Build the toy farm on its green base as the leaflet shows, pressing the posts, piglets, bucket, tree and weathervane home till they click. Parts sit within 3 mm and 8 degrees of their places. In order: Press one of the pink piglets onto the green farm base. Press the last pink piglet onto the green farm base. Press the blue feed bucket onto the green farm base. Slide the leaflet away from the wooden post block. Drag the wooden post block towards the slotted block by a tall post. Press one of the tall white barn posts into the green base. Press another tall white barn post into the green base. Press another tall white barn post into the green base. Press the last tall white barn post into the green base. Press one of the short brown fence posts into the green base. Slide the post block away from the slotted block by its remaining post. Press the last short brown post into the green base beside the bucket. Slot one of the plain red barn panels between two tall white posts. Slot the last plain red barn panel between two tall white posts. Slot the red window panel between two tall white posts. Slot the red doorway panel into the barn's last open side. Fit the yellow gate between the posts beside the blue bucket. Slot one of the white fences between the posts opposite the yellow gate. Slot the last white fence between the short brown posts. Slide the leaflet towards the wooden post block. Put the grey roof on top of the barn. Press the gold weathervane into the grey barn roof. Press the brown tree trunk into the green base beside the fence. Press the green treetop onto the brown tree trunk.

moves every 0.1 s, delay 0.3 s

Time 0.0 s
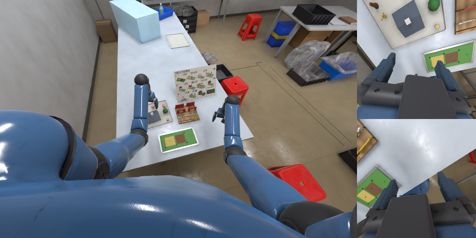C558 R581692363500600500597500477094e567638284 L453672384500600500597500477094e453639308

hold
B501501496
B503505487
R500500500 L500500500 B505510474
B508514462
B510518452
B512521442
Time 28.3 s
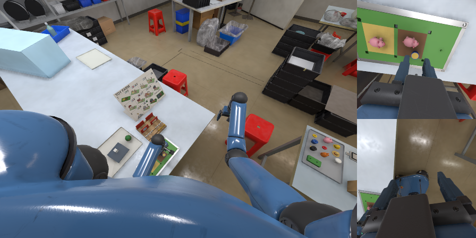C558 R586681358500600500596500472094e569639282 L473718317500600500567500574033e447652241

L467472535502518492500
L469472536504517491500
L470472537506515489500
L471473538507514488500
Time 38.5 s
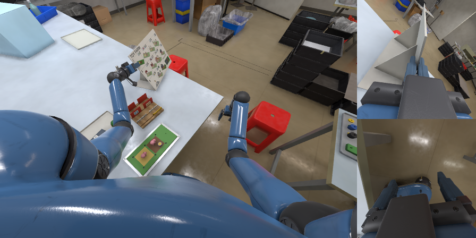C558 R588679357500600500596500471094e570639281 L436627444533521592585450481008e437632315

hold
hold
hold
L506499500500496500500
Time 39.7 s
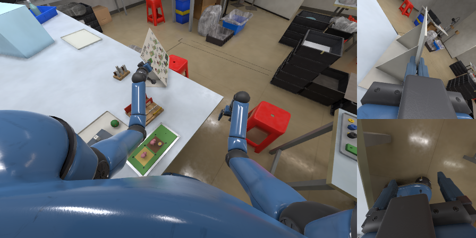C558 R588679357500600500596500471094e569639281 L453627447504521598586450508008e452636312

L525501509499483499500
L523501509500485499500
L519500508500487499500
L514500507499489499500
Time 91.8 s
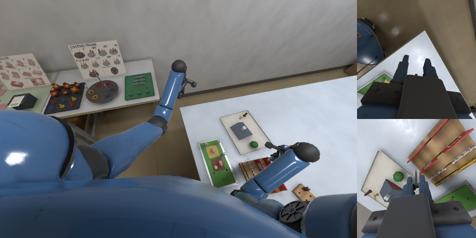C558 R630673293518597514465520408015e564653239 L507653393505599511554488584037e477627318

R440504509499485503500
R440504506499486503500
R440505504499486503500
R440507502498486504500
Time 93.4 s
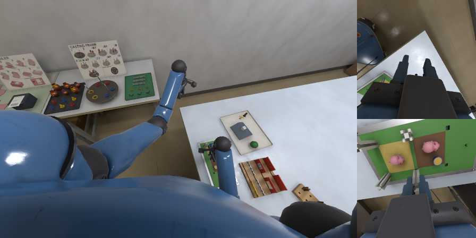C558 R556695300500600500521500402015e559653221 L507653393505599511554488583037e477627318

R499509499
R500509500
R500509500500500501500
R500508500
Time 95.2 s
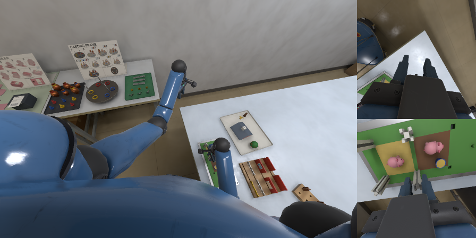C558 R555700300499600500522500403025e558653221 L507653393505599511554488584037e477627318

R502481500
R510473499502500500500
R520470497504499499500
R536479493503498499500
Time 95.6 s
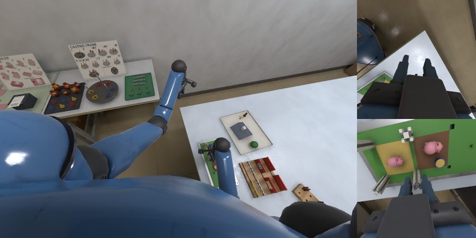C558 R555698300499600500522500402025e558653221 L507653393505599511554488583037e477627318

R550491490500497499500
R556497489500497498500
R557498488500497497500
R557499488501497497500
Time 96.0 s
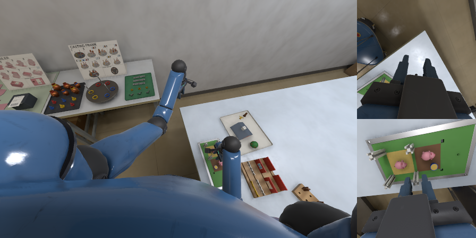C558 R565687298500600504524504403025e557653220 L508653393505599511554488583037e477627318

R556500487502497496500
R556500485501497496500
R556500484499497497500
R556501483498497498500
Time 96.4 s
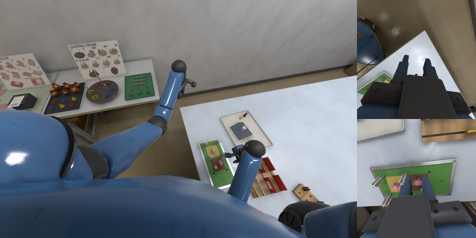C558 R590686293502600505528505404025e553653223 L507653393505599511554488583037e477627318

R556502482498496498500
R555503480497496499500
R554503478496497501500
R552503476496497503500
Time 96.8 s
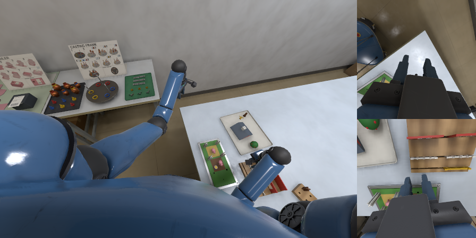C558 R614686286505600506533504406025e556654231 L508653393505599511554488583037e477627318

R551504475497497503500
R551506474498497502500
R551506474499497501500
R550507472499497500500
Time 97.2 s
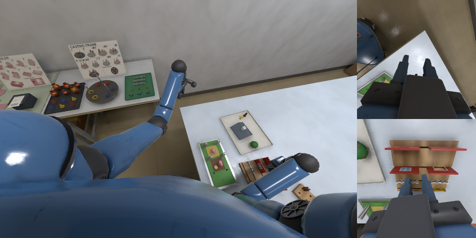C558 R638687276502600502538501408025e570653239 L507653393505599511554488583037e477627318

R550507471499497499500
R549507470499497499500
R548508470500497499500
R548508469500497499500
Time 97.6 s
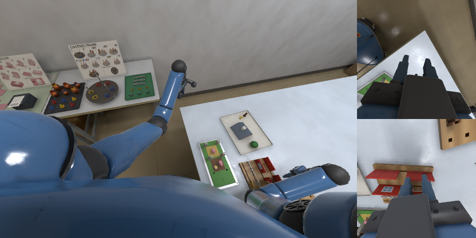C558 R660690264499600500542501409025e586649241 L507653393505599511554488583037e477627318

R547508468500496499500
R546508468500496499500
R542508471
R532505478499498499500
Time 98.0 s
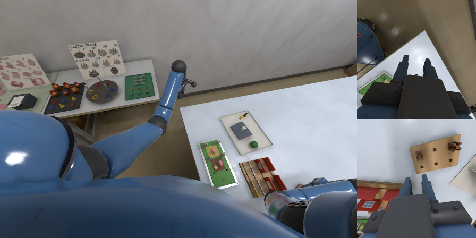C558 R681693251499600500547501411025e603642239 L507653393505599511554488583037e477627318

R520503486
R509501493
R503500498
hold
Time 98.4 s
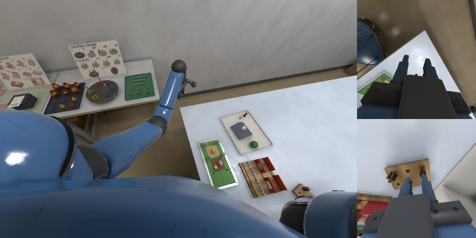C558 R699697238499600500550500414025e619630235 L507653393505599511554488583037e477627318

hold
R500508500
R500515500500499500500
R499517500
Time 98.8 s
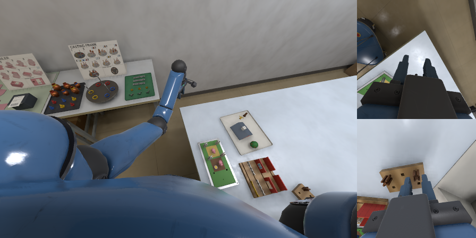C558 R701697236500600500551500414025e622627234 L507653393505599511554488583037e477627318

R499516500
R500509500
R500502500
hold
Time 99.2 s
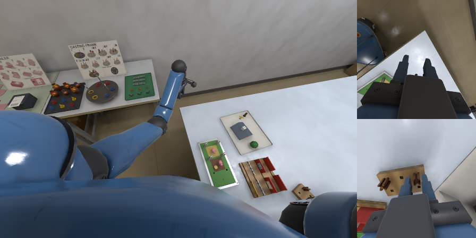C558 R701703236500600500552500414025e623626235 L507653393505599511554488583037e477627318

R500500500500500500475
hold
hold
hold
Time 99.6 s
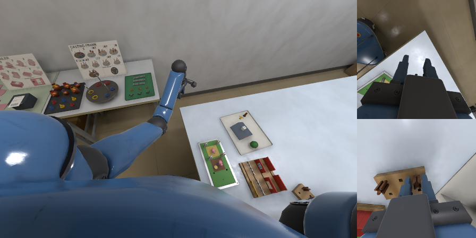C558 R701705236500600500552500414025e624625235 L507653393505599511554488583037e477627318

hold
hold
R499491500
R498481501
R493473508500498500500
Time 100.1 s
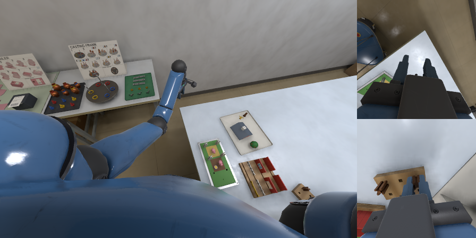C558 R701705236500600500552500414015e624625235 L507653393505599511554488583037e477627318

R484469516500494500500
R474469526500490501500
R466473534500488501500
R461481539500486501500
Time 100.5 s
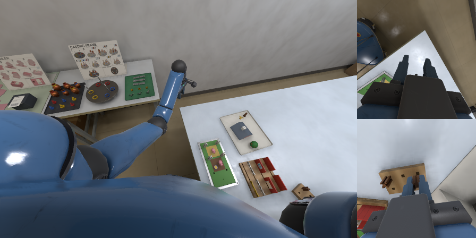C558 R700698238500600500553500415015e620629235 L507653393505599511554488583037e477627318

R458488540500485501500
R456491539500485501500
R455492537501484500500
R454493535502484497500
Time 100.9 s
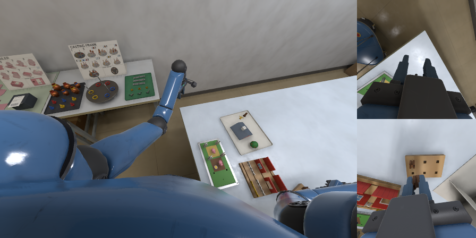C558 R686686252501600500567499426015e608639240 L507653393505599511554488584037e477627318

R452494532502484495500
R449497529502483496500
R447501526501483498500
R445505521500483499500
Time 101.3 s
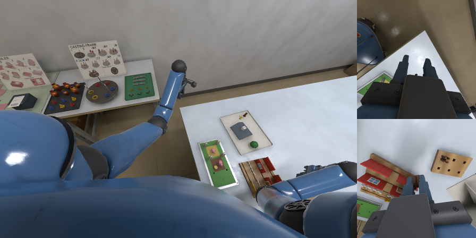C558 R667682268503600501582498443015e592646244 L507653393505599511554488584037e477627318

R444508516500483500500
R443511512500484502500
R442515508499484504500
R443518505497484504500
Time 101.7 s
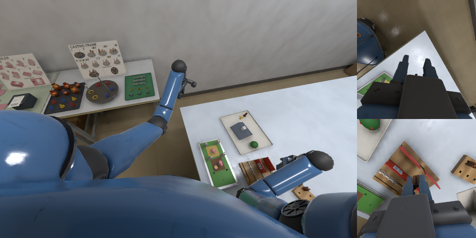C558 R644682280508600503594494466015e574652242 L507653393505599511554488584037e477627318

R444520502497485504500
R444522499498485503500
R444522498499486502500
R446522497499486502500
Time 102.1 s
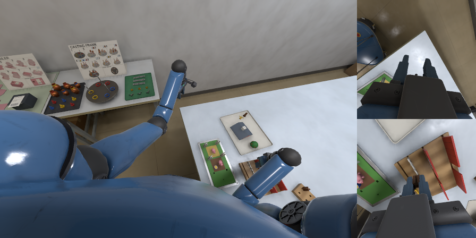C558 R619688284504600502599497490015e559654233 L508653393505599511554488583037e477627318

R450521496500487501500
R462516496501490501500
R476510498501493501500
R488505499
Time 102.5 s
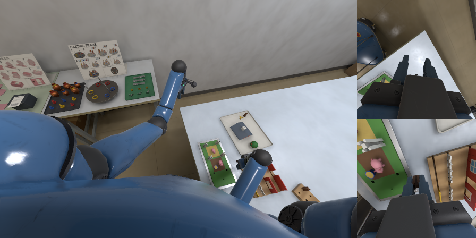C558 R594697283501600499599499512015e549652219 L508653393505599511554488583037e477627318

hold
R499501500
hold
R500500500
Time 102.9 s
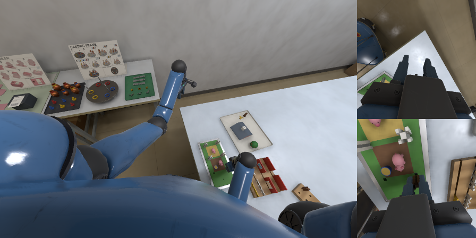C558 R582702283500600500598500522015e547650211 L507653393505599511554488583037e477627318

hold
R500502500
R500505499499500500500
R500508499
R500509500
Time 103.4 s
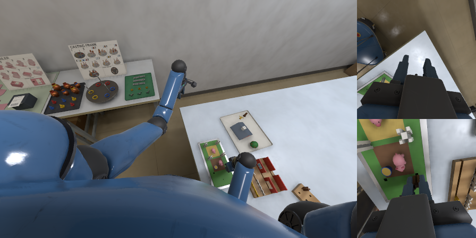C558 R582702283500600500598500522015e547650211 L507653393505599511554488583037e477627318

R500509500
R500509500
R500507500
hold
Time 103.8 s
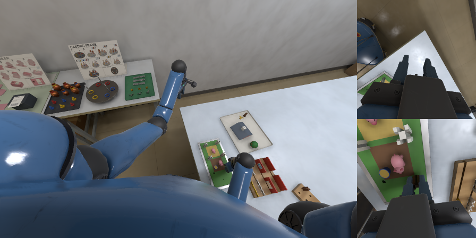C558 R582706282500600499598500522015e547650211 L507653393505599511554488583037e477627318

hold
hold
R501503501500500500510
R502500502500500500509
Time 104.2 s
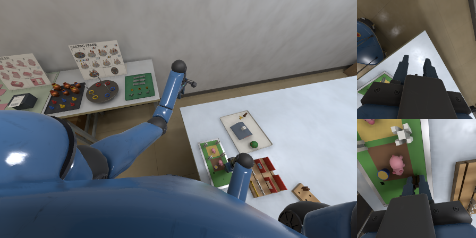C558 R583707283500600500598500522015e548650212 L508653393505599511554488583037e478627319

hold
hold
hold
hold
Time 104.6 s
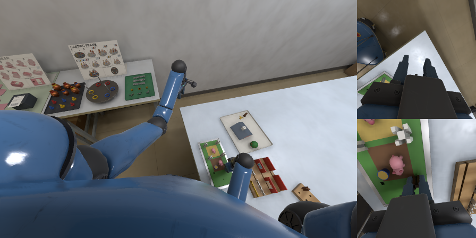C558 R583707283500600500597500522015e547650211 L508653393505599511554488583037e478627318

hold
hold
hold
hold
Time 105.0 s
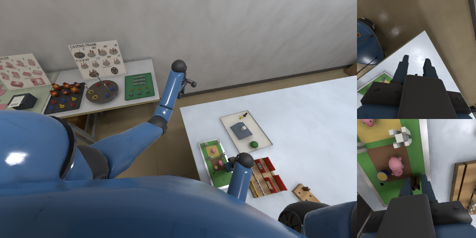C558 R583707283500600500598500522024e547650211 L507653393505599511554488583037e477627318

R500491500
R500483500
R500481500
R501482500500501500500
R505487501500506500500
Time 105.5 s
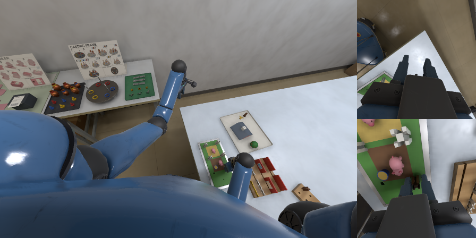C558 R583705283500600500598500522024e547650211 L507653393505599511554488583037e477627318

R511492503500513500500
R520491505500523500500
R528489506500532500500
R531488507500536500500
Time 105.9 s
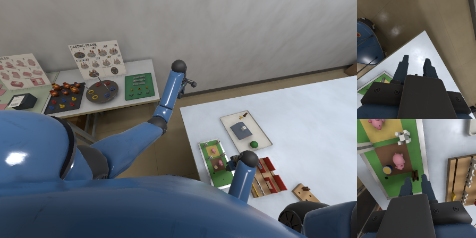C558 R584698283500600500598500518024e548651213 L508653393505599511554488583037e477627318

R532487507501537500500
R533486507503536499500
R534487507504536498500
R534487506504536497500
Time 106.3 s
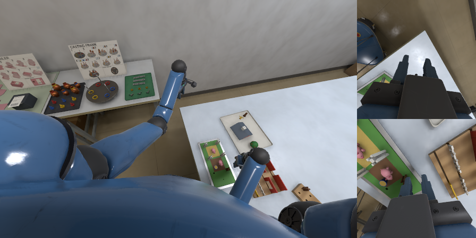C558 R595693286500600500596500474024e550653222 L507653393505599511554488583037e477627318

R534487505504536498500
R534487503505537500500
R534487502506537501500
R533488501507535503500
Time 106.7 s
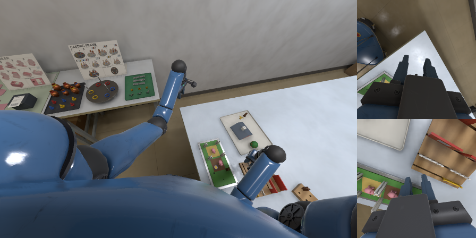C558 R610688289504600505567501426024e556654231 L507653393505599511554488583037e477627318

R532488500509534505500
R531488499510533509500
R529488498512532512500
R529489497513532514500
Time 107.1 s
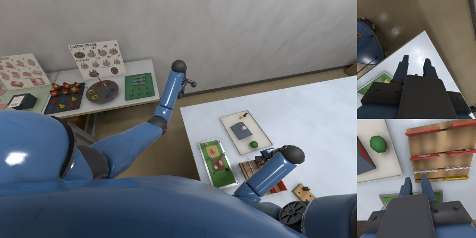C558 R625682290506599511517510402024e563653237 L507653393505599511554488583037e477627318

R529489495513531515500
R528488493512530516500
R527488492511531516500
R526489490510531516500
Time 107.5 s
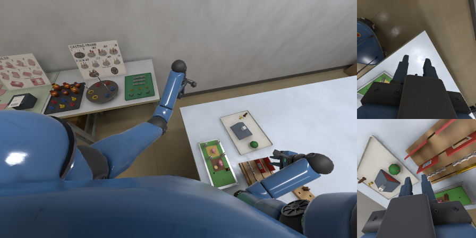C558 R639677289498596528464526410024e574652240 L507653393505599511554488583037e477627318

R526489488508531516500
R527490486506532516500
R528490484505533515500
R528490483505534513500
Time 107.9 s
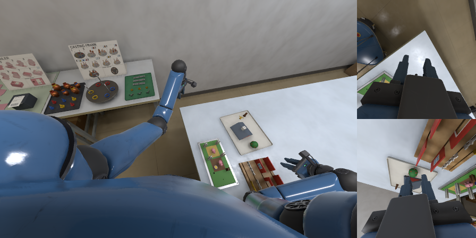C558 R651672285493588547422524443024e583650239 L507653393505599511554488583037e477627318

R529490482505535509500
R530491479506535505500
R530490477506536501500
R531490475506536499500
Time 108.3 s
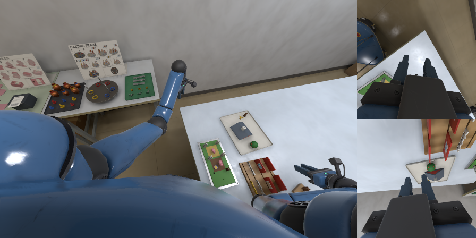C558 R663667278500582557401506491024e589648236 L507653393505599511554488583037e477627318

R531489474506536497500
R531490472505536496500
R529490472504534495500
R522492479503526496500
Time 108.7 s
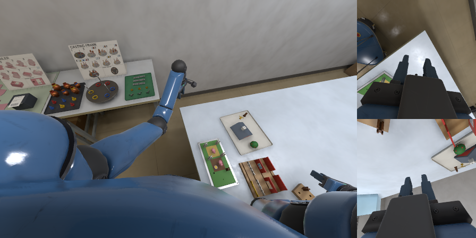C558 R677663268529577557410500545024e587649233 L507653393505599511554488583037e477627318

R513495486502517497500
R506498493501509498500
R502499498
hold
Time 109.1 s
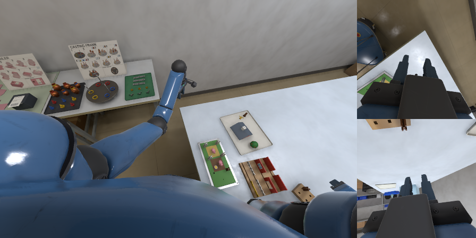C558 R689659256557571541442500581024e583650233 L507653393505599511554488583037e477627318

hold
hold
R500504500e500503500 L500503500e500503500
R500510500e500509500 L500510500e500510500
R499516500e500516500 L500516500e500517500
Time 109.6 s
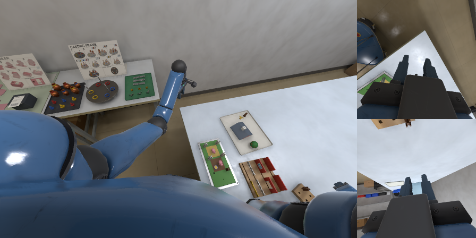C558 R691658255562570537449500586024e582650233 L507653393505599511554488583037e477627318

R500521500e499520500 L500521500e500521499
R500526500e498521500 L500526500e499522498
R500523500e499520500 L500524500e499521499
R500519500e500520500 L500519500e500520500
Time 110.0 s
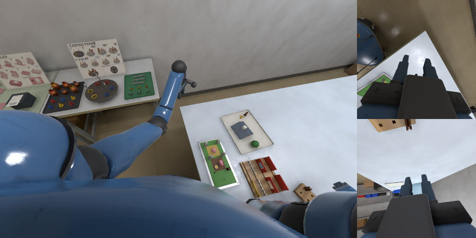C558 R691659255562570537449500586024e582651233 L508654393505599511554488583037e477627318

R500520500e500520500 L500519500e500520500
R500519500e500520500 L500519500e500520500
R499520500e500520500 L500520500e500520500
R500520500e500520500 L500519500e500520500
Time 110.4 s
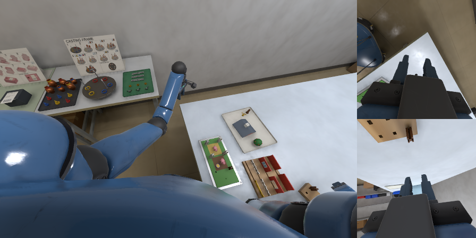C558 R691660255562570537449500586024e581651233 L507655393505599511554488584037e477627318

R500520500e500520500 L500519499e500520500
R500518499e500520500 L500518500e500520500
R500519499e500520500 L500520500e500520500
R500519500e501520500 L499519500e500520500
